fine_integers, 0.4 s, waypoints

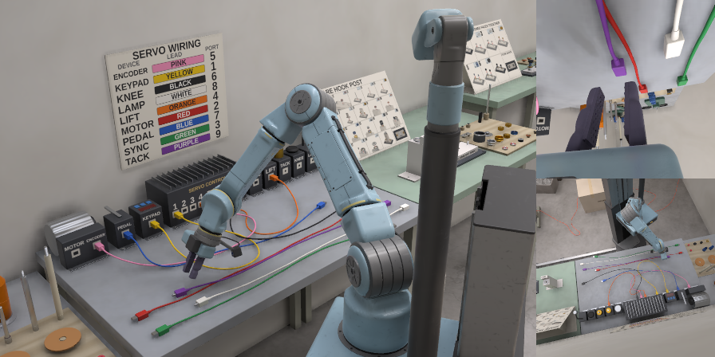R 542 -50 859, 28 41 -87, -83 56 -1, 25. Base. Camera -150 1066 1705, 36 -84 -41, -93 -38 -3
54238,-4959,85879,-12528,23475,3264,2477,0,0,0

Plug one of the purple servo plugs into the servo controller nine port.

55871,-2647,81834,-11755,23783,3054,2077,14,1,-5
